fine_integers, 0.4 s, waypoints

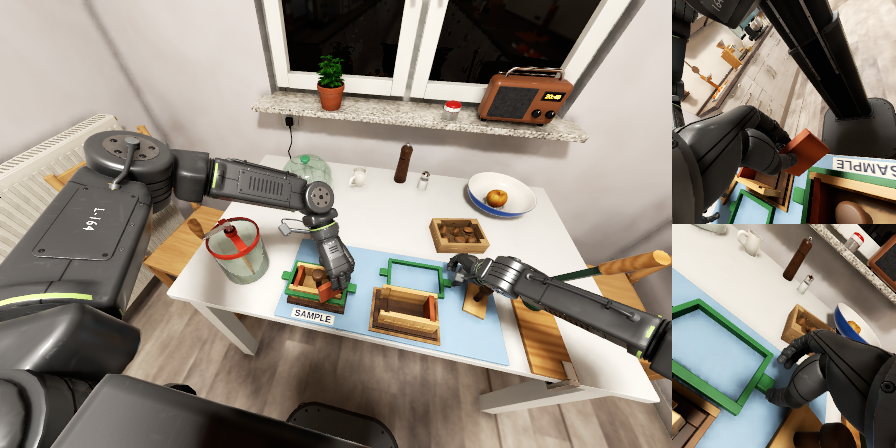R 549 -237 68, 0 12 -99, 100 5 0, 36, tips 12 15 104, 19 64 106, 5 64 106, -8 34 56, -18 33 50. L 396 82 178, -7 -6 -100, 76 64 -9, 8, tips 13 -29 104, 18 -49 105, 4 -49 105, -8 -34 56, -18 -33 50. Base. Camera 131 16 691, 65 15 -75, 22 -98 0
54882,-23678,6769,-21090,-22092,-1268,3605,1233,1501,10443,1950,6370,10583,519,6364,10573,-836,3362,5586,-1789,3287,5028,39553,8226,17797,-13023,-28144,1227,751,1294,-2905,10442,1753,-4936,10510,387,-4895,10488,-839,-3353,5591,-1760,-3254,4978,0,0,0

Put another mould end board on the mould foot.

54881,-23665,6787,-21090,-22092,-1265,3622,1244,1479,10444,1954,6382,10585,522,6380,10577,-820,3370,5621,-1726,3289,5026,42132,-436,18121,-4569,-30832,2459,0,1312,-4033,10082,1732,-4330,10342,361,-4463,10325,-846,-3362,5626,-1803,-3203,5051,2,-18,-1
